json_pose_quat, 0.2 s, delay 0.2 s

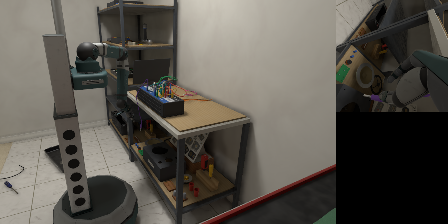R 387 306 640, 45 -8 -89, 28 96 6, 12, tips 15 28 125, 16 66 125, 6 43 74. Base. Camera -73 -1338 1339, 40 85 -35, 91 -42 0
{"arm": {"position": [0.387, 0.306, 0.640], "rotation": [0.233, 0.146, 0.961, -0.005], "gripper": 0.012, "thumb": [0.015, 0.028, 0.125], "index": [0.016, 0.066, 0.125], "middle": [0.006, 0.043, 0.074]}, "base": [0.000, 0.000, 0.000]}

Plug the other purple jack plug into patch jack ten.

{"arm": {"position": [0.404, 0.306, 0.625], "rotation": [0.228, 0.152, 0.962, -0.020], "index": [0.015, 0.066, 0.125], "middle": [0.005, 0.044, 0.075]}}
